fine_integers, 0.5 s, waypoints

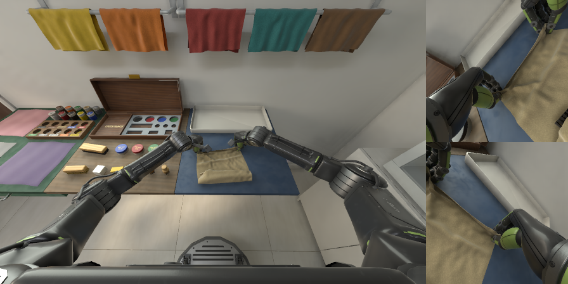R 572 -130 818, 1 0 -100, 96 27 1, 0, tips 15 40 125, 22 51 126, 4 49 126, -13 47 122, -28 49 109. L 551 76 815, 3 0 -100, -96 29 -3, 0, tips 16 -44 122, 21 -57 125, 4 -54 124, -13 -52 121, -28 -54 109. Base. Head 0 49. Camera 102 0 1404, 66 0 -75, 0 -100 0
57198,-13002,81792,18906,24979,184,0,1519,4047,12457,2221,5088,12572,403,4853,12574,-1283,4654,12204,-2788,4871,10874,55072,7618,81518,-18559,25083,-272,0,1563,-4374,12215,2080,-5703,12532,427,-5358,12424,-1290,-5165,12147,-2752,-5354,10940,0,0,0,17,8499

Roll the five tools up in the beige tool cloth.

56304,-13197,84759,18788,24828,580,51,1633,5689,11815,2015,3959,12099,448,4398,12346,-1283,4647,12204,-2780,4867,10875,54141,7449,84291,-18469,24954,-593,0,1660,-5120,11957,2092,-4909,12240,435,-5228,12370,-1290,-5066,12147,-2752,-5301,10938,13,1,0,22,8495
